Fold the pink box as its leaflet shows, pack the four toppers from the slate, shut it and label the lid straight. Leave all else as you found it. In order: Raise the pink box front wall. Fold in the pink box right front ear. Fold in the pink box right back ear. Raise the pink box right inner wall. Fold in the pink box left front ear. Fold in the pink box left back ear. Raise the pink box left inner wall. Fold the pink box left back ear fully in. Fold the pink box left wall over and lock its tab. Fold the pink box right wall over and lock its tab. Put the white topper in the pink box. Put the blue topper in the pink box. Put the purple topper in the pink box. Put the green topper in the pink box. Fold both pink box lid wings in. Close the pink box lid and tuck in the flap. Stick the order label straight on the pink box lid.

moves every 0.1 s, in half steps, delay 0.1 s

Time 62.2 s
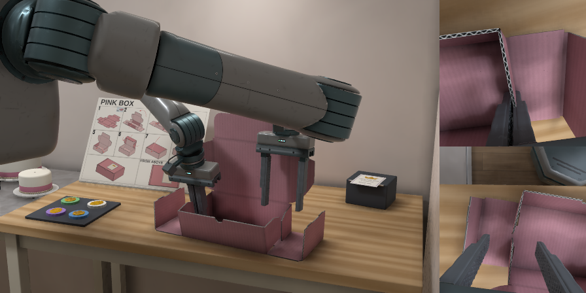C513 R537609556495600491412500547075e544536477 L488630589512597523412500547003e423516614

hold
R498498501500500500497
hold
R498500501500500500497
hold
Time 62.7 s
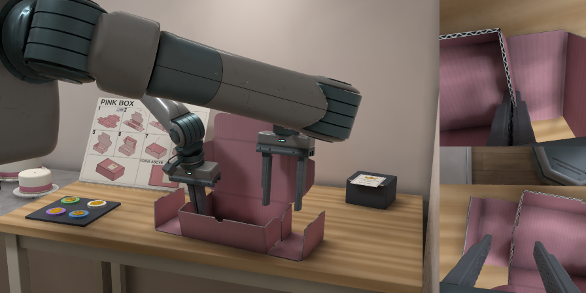C513 R537608556495599491412500547069e544536477 L488630589512597523412500547003e423516614

R498500501500500500497
hold
R498498501500500500497
hold
R498498501500500500497
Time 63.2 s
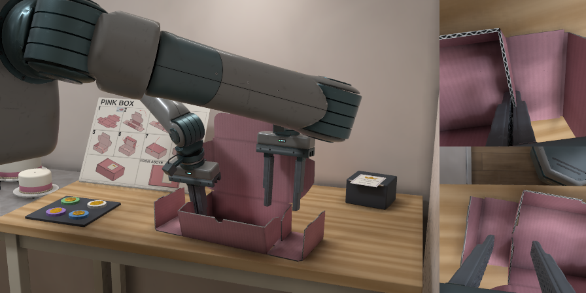C513 R537609556495599491412500547060e544536477 L488630589512597523412500547003e423516614

hold
R497500499500500500497
hold
R498500501500500500497
hold
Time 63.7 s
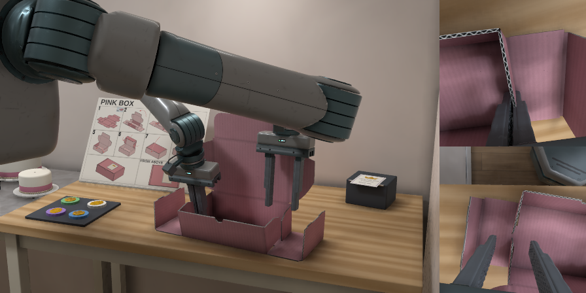C513 R537609556495600491412500547054e544536477 L488630589512597523412500547003e423516614

R498498501500500500497
hold
R498498501499500498497
hold
R498500501500500500497
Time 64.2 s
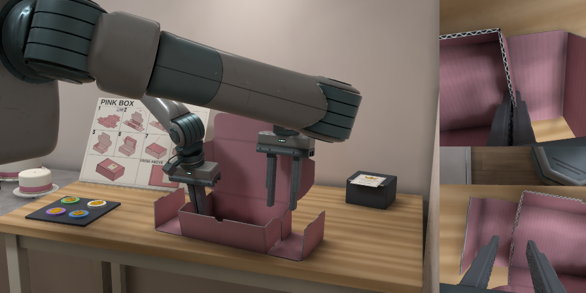C513 R537608556495600491412500547045e544536477 L488630589512597523412500547003e423516614

hold
R500500500500500500497
hold
R498498501500500500497
hold
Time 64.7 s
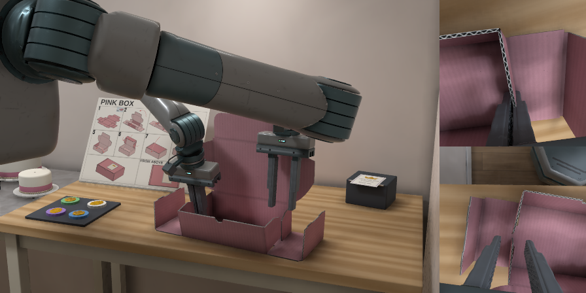C513 R537609556495600491412500547039e544536477 L488630589512597523412500547003e423516614

R498498501500500500497
R498520501498502501496
R498556501
R496586501
R494596502499502498500
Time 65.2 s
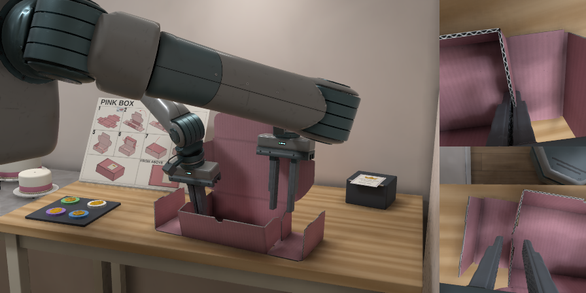C513 R537612556495599491412500548032e543538478 L488630589512597523412500547003e423516614

R493576503501502497496
R493544503
R496516501502500499496
hold
R500500500500500500496
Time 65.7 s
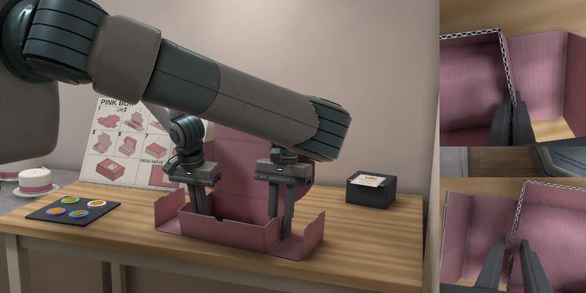C513 R536626557495599491413500549024e540545479 L488630589512597523412500547003e423516614

hold
R498498501500500500496
hold
R498498501500500500496
hold
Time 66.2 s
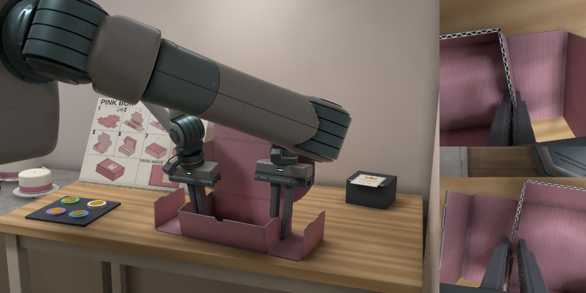C513 R536626557495599491413500549016e540545479 L488630589512597523412500547003e423516614

R498498501500500500497
Re500494506
R498498501500500500497
hold
R500500500500500500497
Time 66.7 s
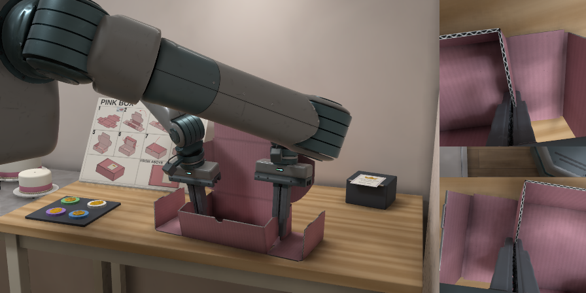C513 R536626557495599491413500549002e541544479 L488630589512597523412500547003e423516614

hold
R498504501
R498514501500500500506
R498526501
R498536501
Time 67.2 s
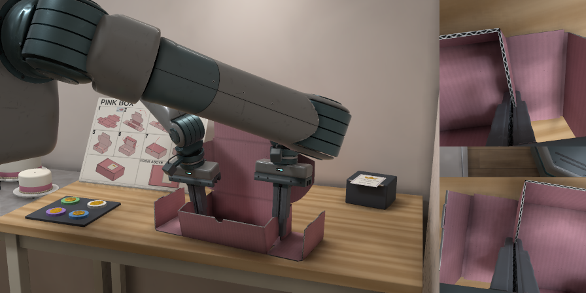C513 R536626557495599491412500548002e541544479 L488630589512597522412500547003e423516614

R497544499 L497514503500500500523
R499542496
R499534496 L493486505499500503500
L490434502496502506500e490452512
L483384494487502505500e470418528
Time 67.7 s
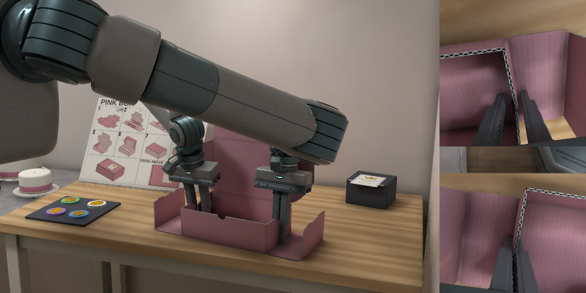C513 R536631557495600492412500548003e539547480 L488630589512597522412500547026e422516614

Re493512505 L470354481477504500500e436402547
L439372469463504492540e389424569
L405404458449506483540e333462590
L400438461449506478540
L430466473464504484540
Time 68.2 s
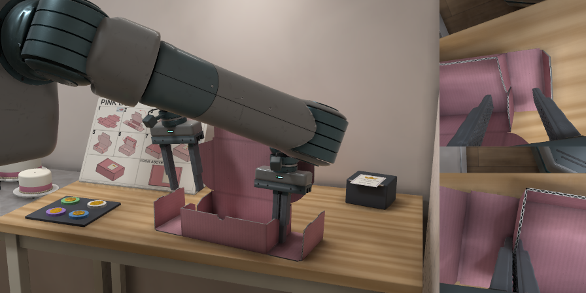C513 R536631557495600492412500548003e539547480 L477605584517598499414516548080e406501625

L467486487482502492540
L495496493494500500518
L503500497
hold
L500500500500500500500
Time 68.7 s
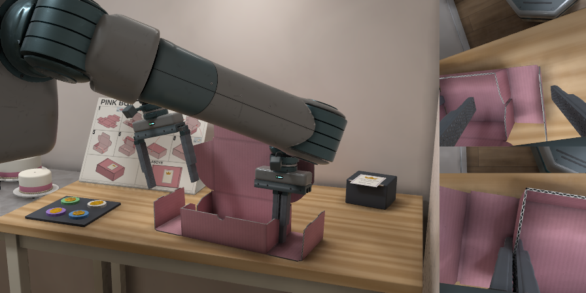C513 R536631557495600492413500548003e539546480 L471602581523597488416526547124e390502631

L498500501
hold
hold
hold
L502542499501500504500
L502584499503500507500
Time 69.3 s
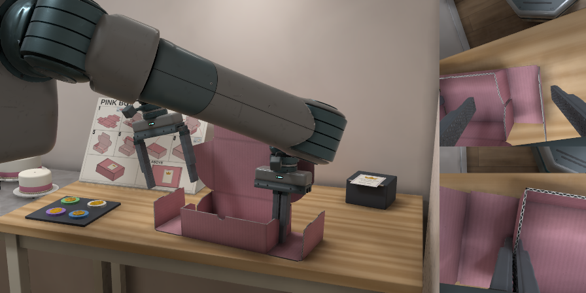C513 R536631557495600491413500548003e539546480 L470602581523597488416526547124e390502631

L505620496507500514500e565568474
L509624497511500519500e584568462
L514612491515500524500e594558454
L515594490515500524500e591550451
L519560489
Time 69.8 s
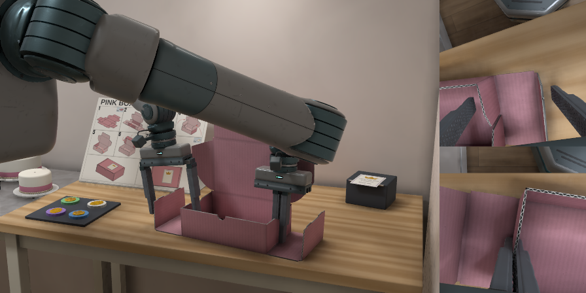C513 R536631557495600491413500548003e539547479 L472623581512599493414514548124e403514626

L519534489505500509500
L518512491
L516504492
L512498493499502496500
L509490497497502491500
